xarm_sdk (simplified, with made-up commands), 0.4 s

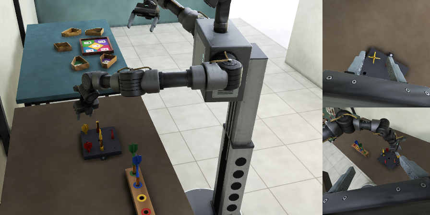R 403 -132 534, 38 69 -61, 87 -49 -1, 110. L 693 10 135, 23 -39 -89, -88 -48 -2, 53. Base. Camera 452 1421 1077, -8 -84 -54, -100 9 2
right.set_servo_cartesian([403.4, -132.5, 534.4, -179.1, -52.5, 59.8])
right.set_gripper_position(850)
left.set_servo_cartesian([693.1, 10.5, 134.5, -178.7, -27.3, -62.2])
left.set_gripper_position(408)
base.move(0.0, 0.0, 0.0)

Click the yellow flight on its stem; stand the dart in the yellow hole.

right.set_servo_cartesian([403.7, -132.2, 534.0, -179.0, -52.5, 59.8])
left.set_servo_cartesian([694.7, 7.4, 103.4, -179.7, -29.2, -59.3])
base.move(0.1, 0.0, 0.0)
